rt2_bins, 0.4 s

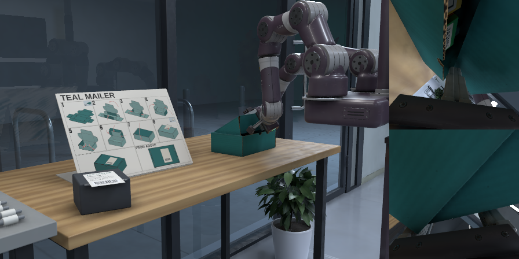R 538 -58 884, 0 99 -16, -78 10 62, 79. L 411 -41 880, 58 -70 -42, 58 0 81, 0. Base. Camera -424 1322 1102, 66 -74 -14, -75 -66 -1

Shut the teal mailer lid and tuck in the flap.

0 125 128 124 129 91 134 49 104 139 129 129 130 128 255 128 128 128
